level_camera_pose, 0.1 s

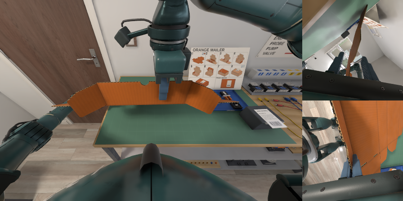R 31 181 205, 1 100 0, -2 0 100, 3. L -224 418 432, 100 1 2, 0 -78 63, 46. Base. Head 0 45. Camera 1354, 0 71 71, 100 0 0
R508545301501600500498500600003 L444604358600501502500422563046 B500500500 E500500

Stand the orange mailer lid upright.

R508545301501600500498500600000 L453605358600501501500422563046
